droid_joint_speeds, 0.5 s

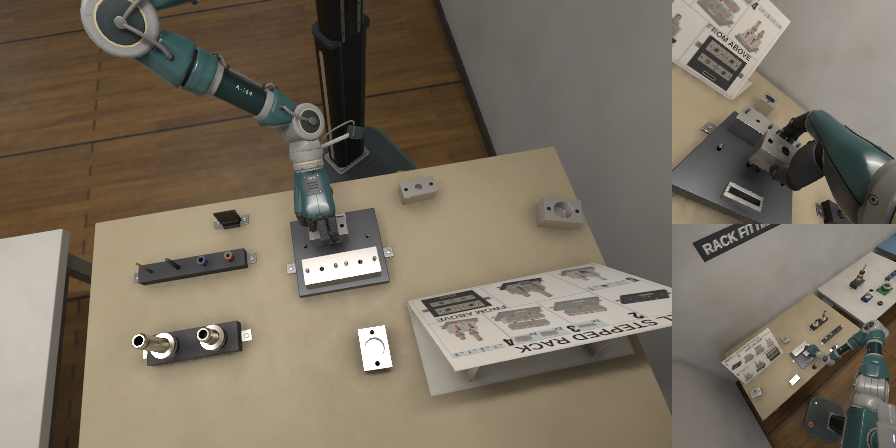R joints -26 79 -31 118 -28 -59 122, 362 -408 95, 30 -16 -94, 82 -46 34, 36, tips 15 20 124, 23 71 125, 6 70 125, -10 42 56, -22 42 51. Torso joints 893. Base. Camera 630 -553 869, -32 20 -93, 63 78 -5

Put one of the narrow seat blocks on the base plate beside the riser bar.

[-0.04, -0.02, -0.01, -0.14, -0.10, 0.09, 0.12, 0.78, 0.000, 0.000, 0.000, 0.000, 0.000, 0.000, 0.000, 0.000, 0.000, 0.000, 0.000, 0.000, 0.000, 0.000, 0.000, 0.000, 0.000, 0.000, 0.000]
